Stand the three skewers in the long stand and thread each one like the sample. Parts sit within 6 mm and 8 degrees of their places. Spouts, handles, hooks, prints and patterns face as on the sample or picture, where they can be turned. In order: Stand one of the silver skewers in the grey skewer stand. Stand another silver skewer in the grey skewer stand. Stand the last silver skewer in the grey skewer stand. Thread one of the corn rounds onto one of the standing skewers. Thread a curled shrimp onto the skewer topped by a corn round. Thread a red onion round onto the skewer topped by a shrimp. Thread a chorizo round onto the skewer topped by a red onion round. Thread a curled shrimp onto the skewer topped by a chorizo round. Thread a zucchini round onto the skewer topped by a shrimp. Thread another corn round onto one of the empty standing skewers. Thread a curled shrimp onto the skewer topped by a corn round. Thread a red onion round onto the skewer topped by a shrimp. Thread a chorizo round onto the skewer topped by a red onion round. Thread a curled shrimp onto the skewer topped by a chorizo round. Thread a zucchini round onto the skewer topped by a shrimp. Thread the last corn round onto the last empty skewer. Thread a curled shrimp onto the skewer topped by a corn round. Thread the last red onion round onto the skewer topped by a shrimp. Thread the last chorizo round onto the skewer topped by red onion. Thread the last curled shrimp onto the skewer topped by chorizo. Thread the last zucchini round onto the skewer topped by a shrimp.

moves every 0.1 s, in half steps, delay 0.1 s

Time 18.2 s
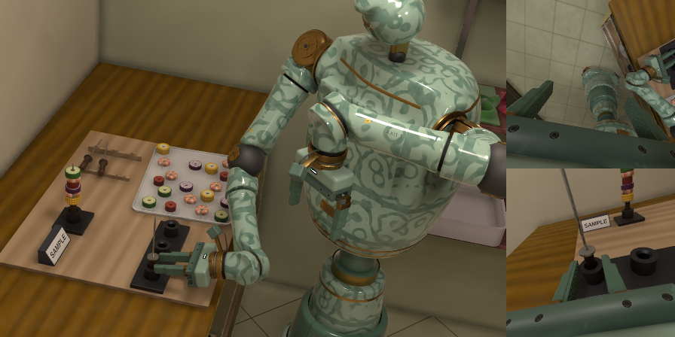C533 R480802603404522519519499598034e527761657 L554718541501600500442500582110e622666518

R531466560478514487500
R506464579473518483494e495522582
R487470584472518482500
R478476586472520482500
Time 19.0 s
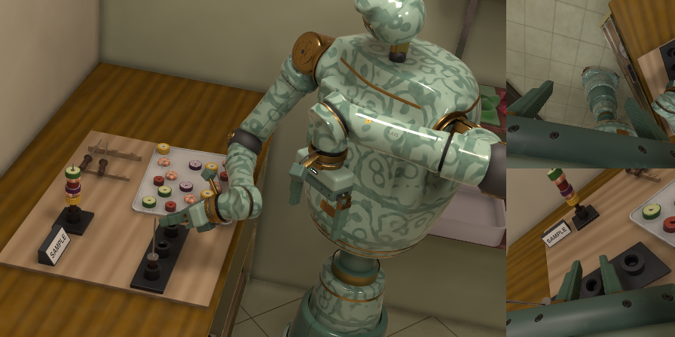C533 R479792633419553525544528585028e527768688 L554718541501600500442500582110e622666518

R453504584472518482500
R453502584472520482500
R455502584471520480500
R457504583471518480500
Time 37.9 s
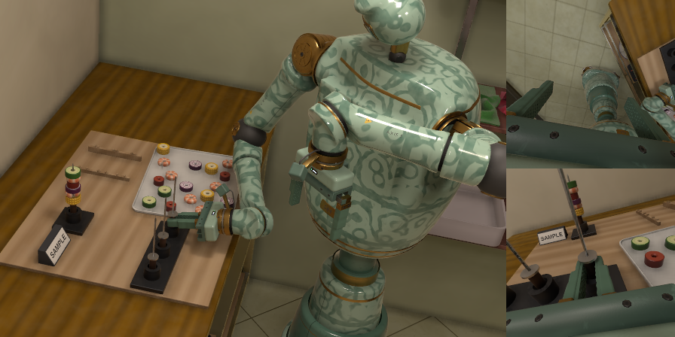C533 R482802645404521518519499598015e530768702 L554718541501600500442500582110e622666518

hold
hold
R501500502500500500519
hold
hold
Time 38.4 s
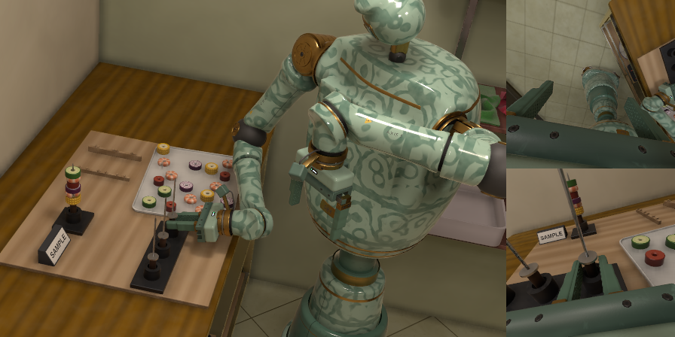C533 R482802644404520518518499598034e530768702 L554718541501600500442500582110e622666518

hold
R512498498500500500512
R529496494
R542494491
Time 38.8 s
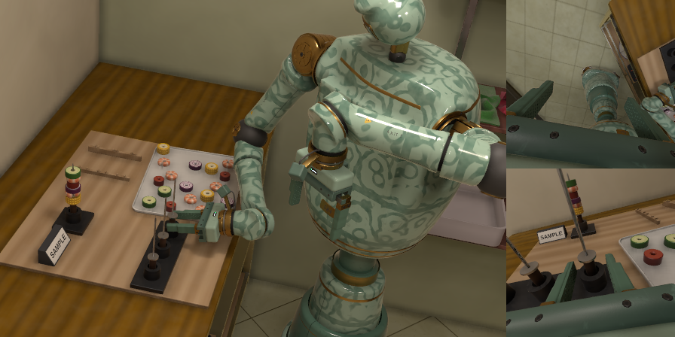C533 R484802644404520518518499598046e531768702 L554718541501600500442500582110e622666518

R546494493
R536496493
hold
hold
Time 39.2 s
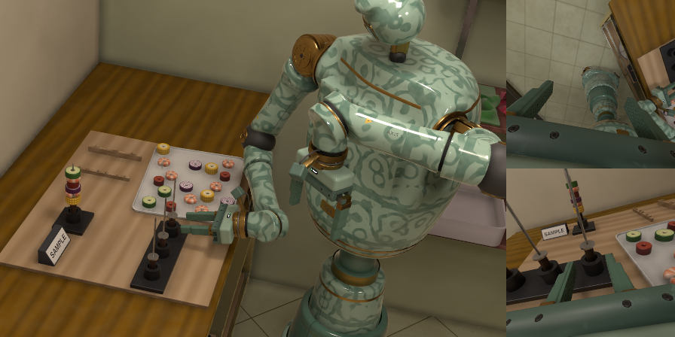C533 R492802643404521518518499598046e536771701 L554718541501600500442500582110e622666518

R500500500
hold
R501496502 L501496502
R501486502e513492503 L501486502e501488502
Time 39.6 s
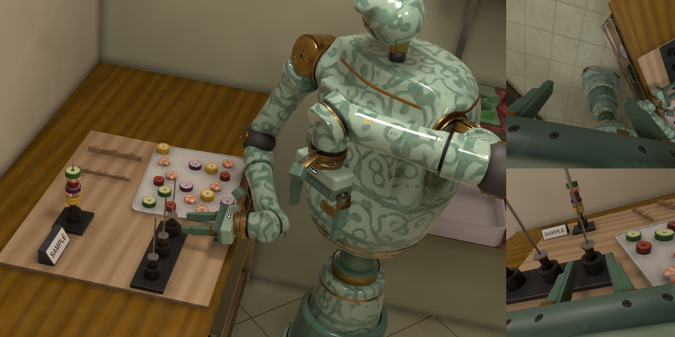C533 R492802643404520518518499598046e537771701 L554718541501600500442500582110e622666518

R500472500e525480502 L501472502e503470503
R501460502e531468503 L501460502e502456506
R501450502e529464504 L503450500e504448507
R501446502500500500500e527462504 L501444502e504446507
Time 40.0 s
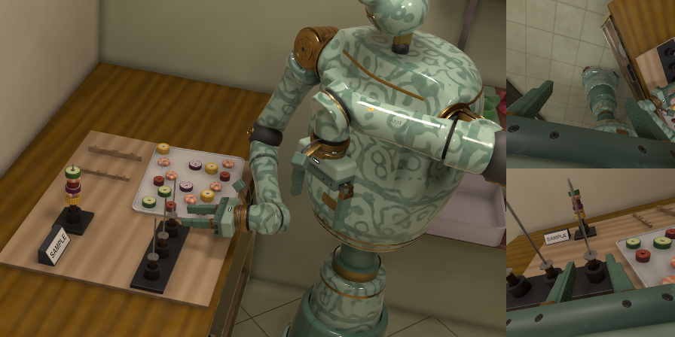C533 R492795643404520518519499598046e541767702 L554711541501600500442500582110e623661519

R500452500e521462501 L500450500e502450506
R500456500e518462500 L500458500e501454504
R500460500e517462499 L500460500e501456504
R501456502e518462500 L500456500e501454504
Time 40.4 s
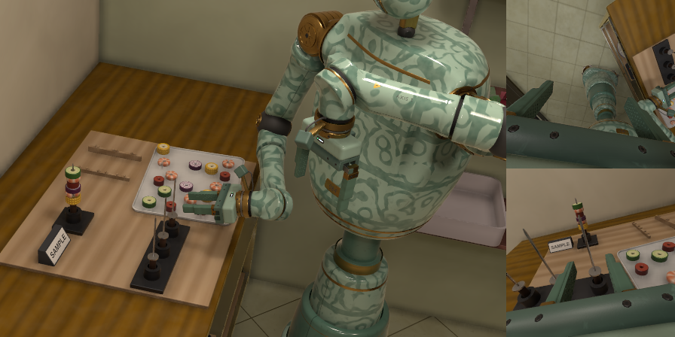C533 R492784643404520519519499598046e546759702 L554701541501600500442500582110e623650520

R501456502e518462500 L500456500e501454504
R501458502e516462500 L500458500e501456504
R500460500e514462498 L500460500e501458502
R500462500e516462497 L500462500e501458502
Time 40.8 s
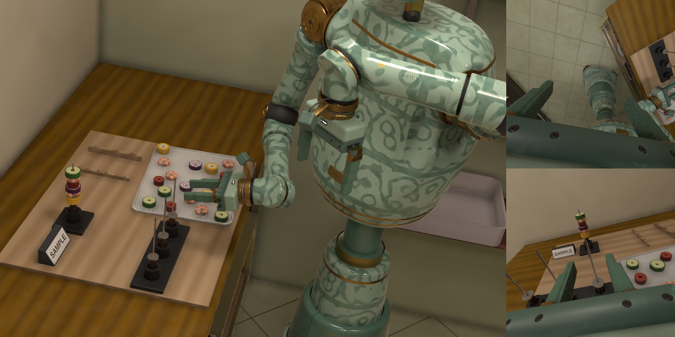C533 R492775643404520518519499598046e549751702 L554692541501600500442500582110e623640521

R500458500e522462498 L500458500e501456502
R501458502e523462496 L500458500e500456503
R501466502e525462495 L501464502e500460500
R500478500500500500500e523468494 L501478502e499470498
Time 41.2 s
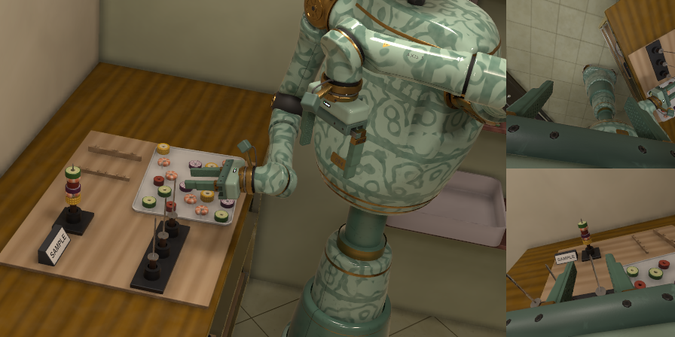C533 R492767643404520518519499598046e553743702 L554683541501600500442500582110e623631522

R500490500e522486495 L500490500e500484500
hold
hold
hold
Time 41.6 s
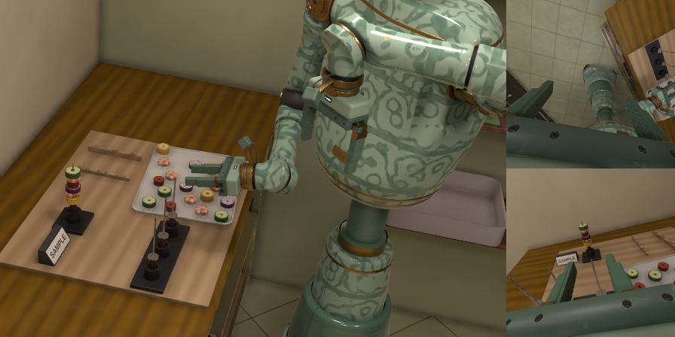C533 R492765642404520519519499598046e558739701 L554682541501600500442500582110e623627522

hold
R504508515499500493500
R510520531497500484500
R515536553495500475500
R519548567493500467500
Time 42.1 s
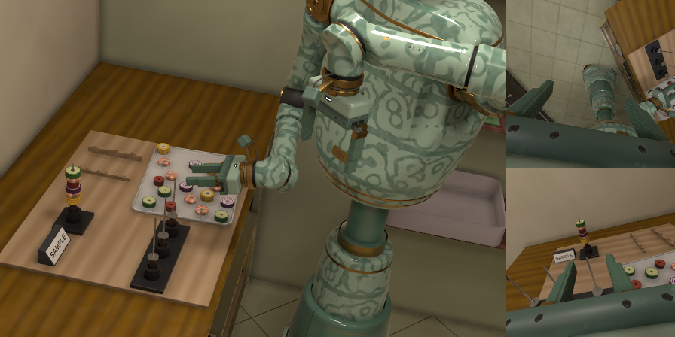C533 R493767645405526518518498598046e558738704 L554681541501600500442500582110e623627522

R521556576492500462500
R523558577494500461500
R521558576494502461500
R521556576494502461500
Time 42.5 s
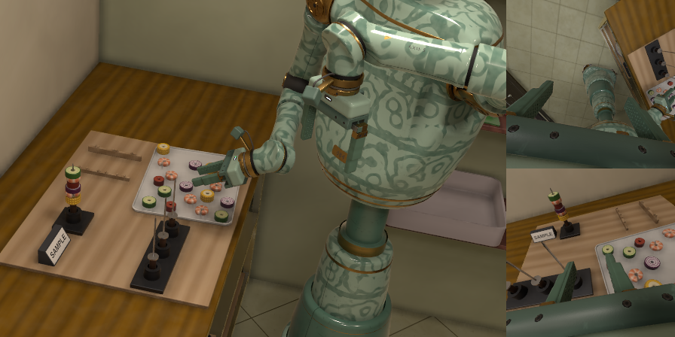C533 R497779661415550516518499598046e560734719 L554681541501600500442500582110e623627522

R521558579492500462500e482456572
R521558579491500461500e472452570
R520562574492500460500e469454560
R519562567495500463500e467458545
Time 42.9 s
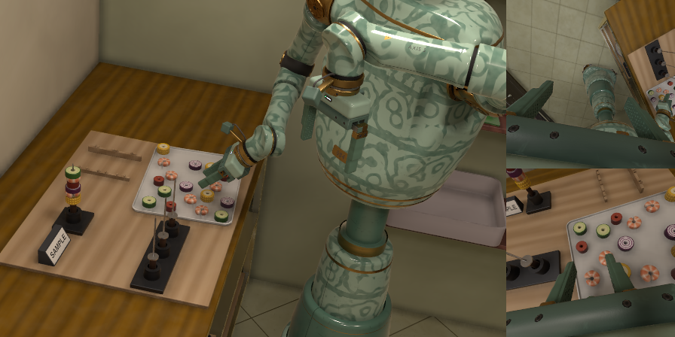C533 R502791677432573513518499598046e557725734 L554681541501600500442500582110e623627522

R514550548496502470500
R510536531496502480500
R504518515498500488500
hold
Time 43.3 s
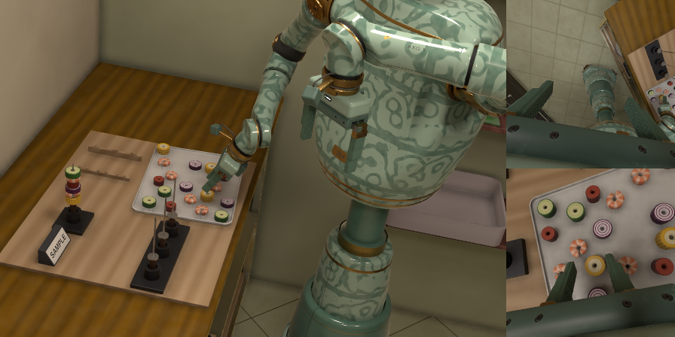C533 R504802687450586510518499598046e552719741 L554681541501600500442500582110e623627522

R500500500
hold
hold
R500506500
R502516499
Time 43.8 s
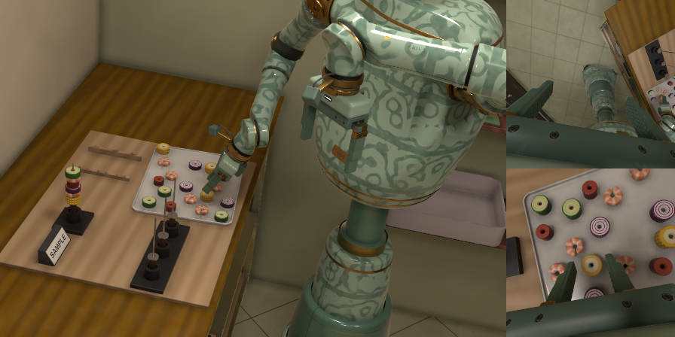C533 R505803688452587510518499598046e551718741 L554681541501600500442500582110e623627522

R500530497
R499538498
R500534500498500501500
R500522500498498501492
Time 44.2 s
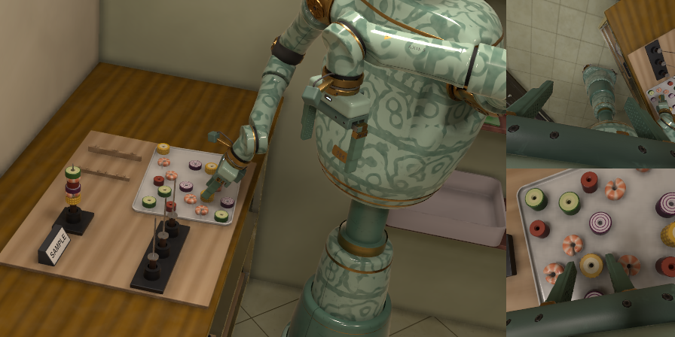C533 R505809688452587510518499598046e552721739 L554681541501600500442500582110e623627522

R502510499
R502504499500500500492
hold
hold
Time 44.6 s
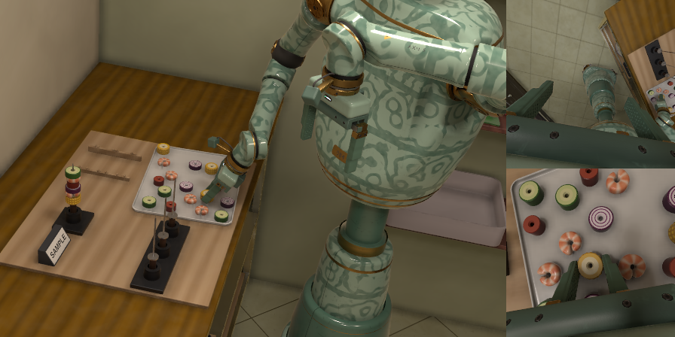C533 R505812688451587509518499598035e552722737 L554681541501600500442500582110e623627522

R501500502500500500492
hold
R500498500
R500482500500500500492
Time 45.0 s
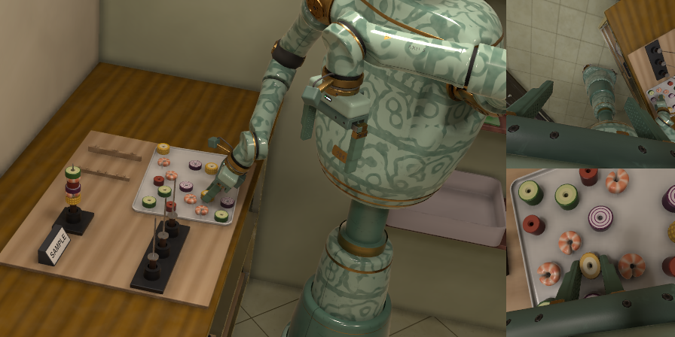C533 R505812688451587509518499598029e552722737 L554681541501600500442500582110e623627522

R497460497
R493438482500500500492
R486420462500498500500
R481416443500496500500
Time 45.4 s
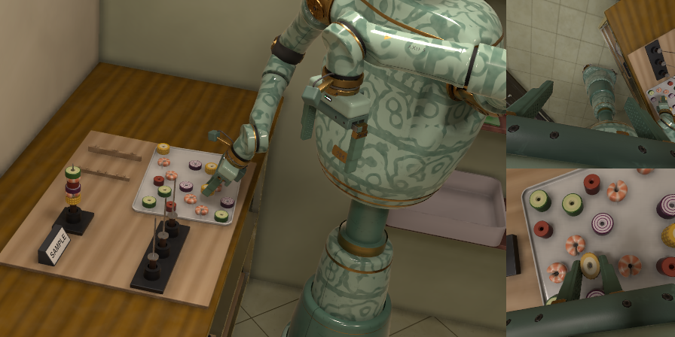C533 R504804686451587509518500598027e551720740 L554681541501600500442500582110e623627522

R475416430500494500500
R473418424500494500500
R474418425500494500500
R474420425500496500500
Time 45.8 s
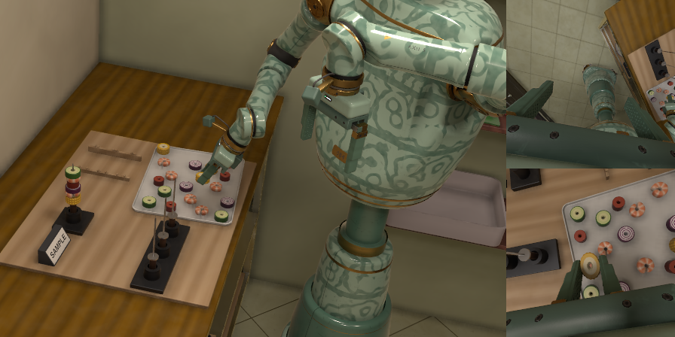C533 R500786673451587507514499599027e548723735 L554681541501600500442500582110e623627522

R474420425500496500500
R474422422500494500500
R472426419501494502500
R470442411501494502500
